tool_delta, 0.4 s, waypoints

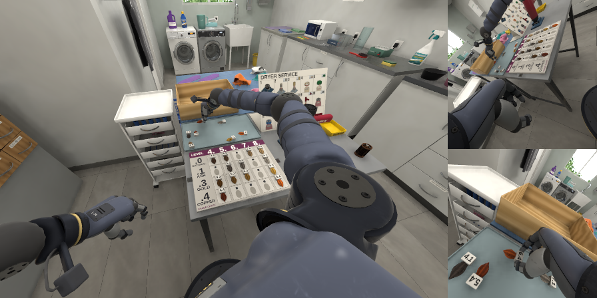R -114 495 714, -21 98 -1, -32 -6 94, 9, tips 15 30 124, 15 64 125, 7 44 67, -10 40 60, -21 39 54. L -243 441 136, 2 100 5, -48 5 -87, 18, tips 15 -23 124, 15 -70 125, 6 -44 75, -10 -40 66, -22 -39 59. Base. Head -43 46. Camera 551, 0 72 69, 100 0 0

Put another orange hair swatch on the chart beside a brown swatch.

R483397485508503462491t500510497i501490497m500500497r500501497l500501498 L501500500500500500499t500499500i500500500m500501500r500500499l501500501
